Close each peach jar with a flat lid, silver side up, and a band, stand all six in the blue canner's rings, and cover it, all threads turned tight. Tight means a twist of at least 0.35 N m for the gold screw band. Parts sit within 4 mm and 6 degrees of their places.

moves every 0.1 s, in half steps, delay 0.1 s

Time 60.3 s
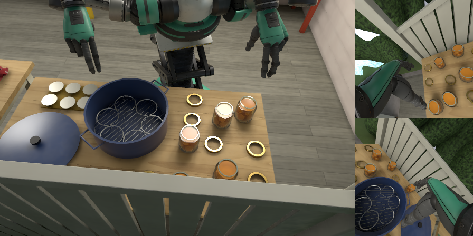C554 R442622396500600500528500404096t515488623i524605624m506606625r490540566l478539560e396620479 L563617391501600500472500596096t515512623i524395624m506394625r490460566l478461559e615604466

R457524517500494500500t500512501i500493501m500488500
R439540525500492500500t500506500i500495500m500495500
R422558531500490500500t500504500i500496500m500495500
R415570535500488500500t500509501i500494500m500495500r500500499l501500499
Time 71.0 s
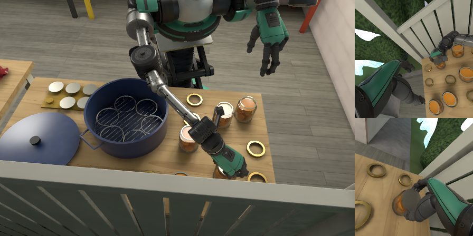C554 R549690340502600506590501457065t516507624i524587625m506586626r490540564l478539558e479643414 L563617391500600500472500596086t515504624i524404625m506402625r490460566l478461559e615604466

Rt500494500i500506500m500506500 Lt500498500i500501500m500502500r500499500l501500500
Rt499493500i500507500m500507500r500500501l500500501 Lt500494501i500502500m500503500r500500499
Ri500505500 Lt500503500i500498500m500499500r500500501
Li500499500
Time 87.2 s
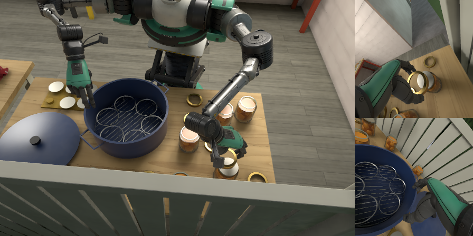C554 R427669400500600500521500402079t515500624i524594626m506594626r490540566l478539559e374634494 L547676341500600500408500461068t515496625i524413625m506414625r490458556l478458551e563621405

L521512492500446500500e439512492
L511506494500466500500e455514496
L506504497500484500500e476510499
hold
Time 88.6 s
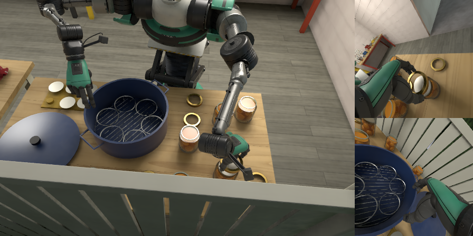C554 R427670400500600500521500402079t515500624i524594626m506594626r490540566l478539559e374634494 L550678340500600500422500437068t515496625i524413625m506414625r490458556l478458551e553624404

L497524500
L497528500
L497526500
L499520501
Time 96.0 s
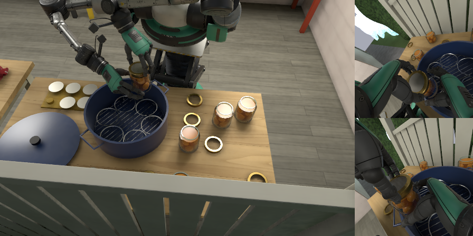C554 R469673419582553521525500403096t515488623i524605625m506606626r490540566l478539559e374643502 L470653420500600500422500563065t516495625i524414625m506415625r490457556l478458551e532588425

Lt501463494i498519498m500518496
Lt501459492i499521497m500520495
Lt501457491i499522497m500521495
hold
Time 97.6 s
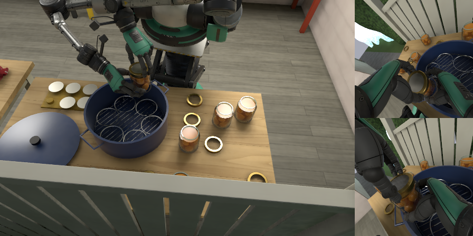C554 R469673420582553521525500403072t514503625i524590626m506590625r490540564l479539557e374643502 L471653420500600500434500575065t516495625i523414625m505415625r490457556l478458551e534588424

Ri498476498r500500497l501501498 L501496501501550501500t502454490e535496495
R501498501l501501498 L501498499501578501500
Rr500500497l501501498 L501498499500600503500t501455491i499523497m501522495e581508477
Rr500500497l500500498 L501496499500612503500
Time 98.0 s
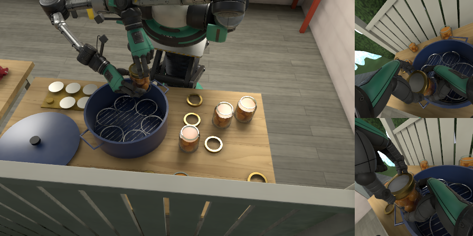C554 R469674420582553521525500403072t514503625i524590626m506589625r490540561l479540555e374643502 L470653419500600500479500598065t517495625i523414625m505415625r490457556l478458551e545589421

L500496500501616501500e605536470
Rt505546491r500501497l500500498 L499498499501616501500t501456491m500521495
L499498499501616501500e602562475
L499496499500616503500
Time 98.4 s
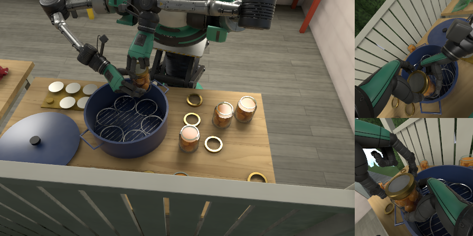C554 R469674420582553521525500403072t514503625i524590626m506589625r491541557l479540552e374643502 L470653419501600500556499583065t516495625i524414625m506415625r490457556l478458551e566598415

Rt505546492r499501499l500501499 L499496501500612503500e574572482
L499496501500594503500
L497496500503568503500t501457491i498522497
Rr500502499l500501499 L497496500503538503500
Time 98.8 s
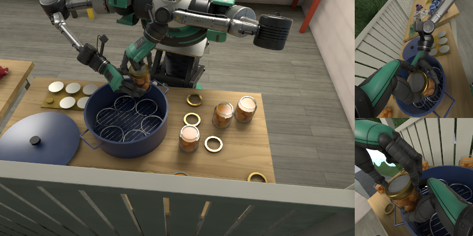C554 R469674420582553521525500403072t514503625i524590626m506589625r490541557l478541551e374643502 L470653419501600500595500531065t516495625i524414625m506415625r490457556l478458551e576611412

Le508506500
hold
Lt502458492m500520495
hold
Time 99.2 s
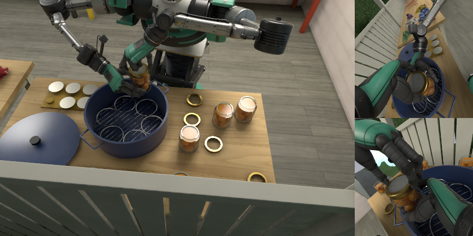C554 R469674420582553521525500403072t515503625i524590626m506589625r490543556l478542551e374643502 L470653419500600500597500525065t515495625i525414625m507415625r490457556l478458551e577612412

Li498521497
L500496503
R503496503
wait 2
R500496503
hold
L499496501499524501500
R501496501 L499496501500564500500
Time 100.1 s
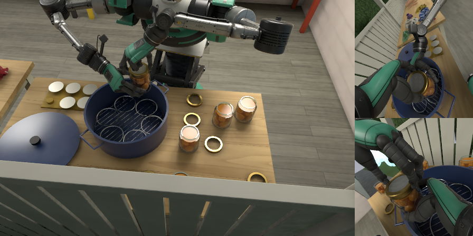C554 R469673420582553521525500403072t514503625i524590626m506589625r490543556l478542551e374643502 L470653419500600500597500524065t515495625i525414625m507415625r490457556l478458551e577612411

L499496501500572503500
L499496501500544503500
hold
hold
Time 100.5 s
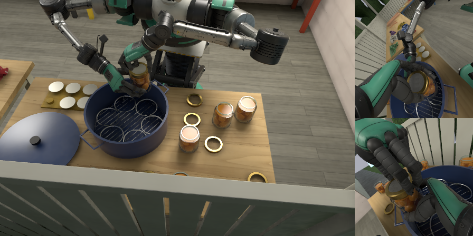C554 R469673420582553521525501403072t514503625i524590626m506589625r490543556l478542551e374643502 L469654419500600500599500487065t515495625i525414625m507415625r490457556l478458551e575619409

Lt503459493
L500498500501522501500e493508496
L499498501501562501500
L497496503500572503500t502457491m499520495
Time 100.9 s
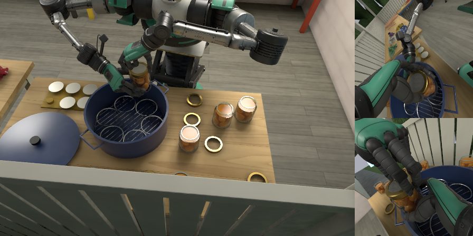C554 R470673420582553521525500403072t515503625i523590626m506589625r490543556l478542551e374643502 L469653419500600500597500477065t517495625i524414625m507415625r490457556l478458551e573621408

L499498504500544503500t500455490i498522497m499520495
hold
hold
L500496506500528500500t496456491e479508494
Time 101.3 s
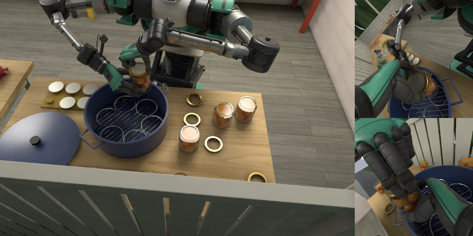C554 R469673420582553520524500403072t515502625i523589626m506589625r490543556l478542551e374643502 L469653419500600500588500452065t519495625i523414625m505416625r490457556l478458551e570624406

L499496504500552500500t496457492i499521498m501518496
L499498504501544501500t493458492e467512491
Rt501547492i499478499m500479497 Lt488459492i500520498m502516496
Rt500548491 Lt486459492i501520498m502515496
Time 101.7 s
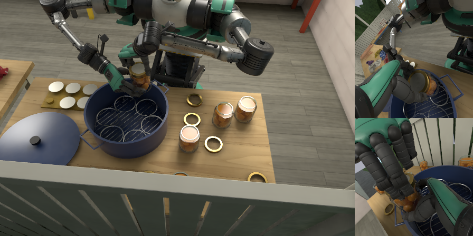C554 R469674420583553519523500403072t518501625i523589625m505588624r490543556l478542551e374643503 L469654419499600500575500434064t525496625i522414625m504418625r490457556l478458551e566626405

Lt485459492
Rt499537496i500484500m501484498 Lt484459492
Rt499512501i500494501m500494500
Rt500499500i500501500m501500500 Lt485460492i501519498
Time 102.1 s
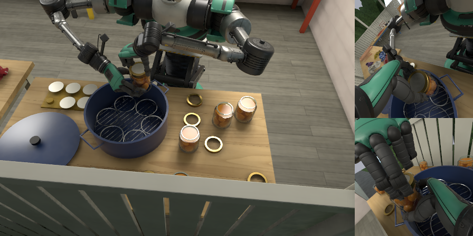C554 R470673420583553519523500403072t518501625i523589625m505588624r490543556l478542551e374643503 L469653419499600500575500434065t521496625i522414625m504417625r490457556l478458551e566626405

Rt500499500m500501500
Rt500499500i500503500m501502500
Rt500499500i500502500m500502500 L500494500500504500500t504463494i498518498m500520495
Rt500495500i500506500m500507500r500499501l500499501 L500492500t509468497i498516499m500518497
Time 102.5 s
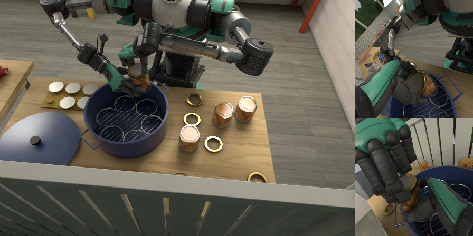C554 R469673420582553520524500403078t518499625i523592626m505591624r490543556l478542551e374643502 L469654420500600500574500433064t503493623i526415625m507413625r490457556l478458551e565626405

Rt498497500m501509501r500499502 Lt511472498i498514499m499516497
Ri501504500r500498506l500499504 Lt510474498i498512499m499515497
Rt498501500i501502500m501502501r500499504l501497505 Lt508468496i497515498m499517496
Rt498501500m501499500r500497504l501498506 Lt507456491i497521497m499522494
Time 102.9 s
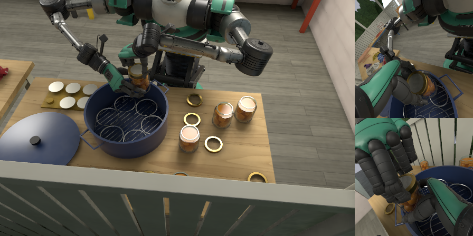C554 R470673420582553521525500403088t517495625i523597626m506599625r490541559l478541553e374643502 L469654419500600500573500432066t511495624i525414625m507414625r490457556l478458551e565626405

Rr500499505 Lt505453490i497524497m499524494
Rl500501503 Lm499523494
Rl500500502 Lt506453490i497523497
R499498501
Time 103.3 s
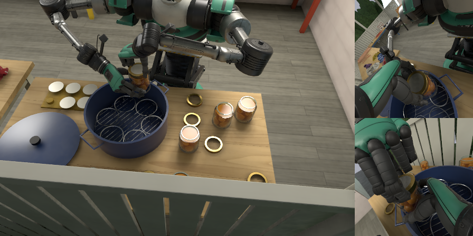C554 R470673420582553521525500403087t515496625i524598626m506598625r490540565l478539558e374643502 L469654419500600500573500432065t512495624i525415625m507415625r490457556l478458551e565626405

R490496499r500500501 Lt506455491i497522497m499522495
R479494496
R459492494499498501500 L500494503t505456491i498521497m499521495
R439488498497496506500 L500494500
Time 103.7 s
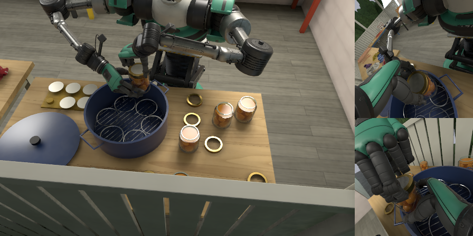C554 R467673419582553521525500403087t515496625i524598626m506598625r490540566l478539559e374643504 L469654419500600500573500432065t514495625i524415625m506416625r490457556l478458551e565626405

R420488507495490514500 L500492492500496500500
R407488520492484526500 L499492477499488499500
R399492535488476536500 L497498451499476499500t504457492m500519495
R397498549483472542500 L496506425500464500500e511500502
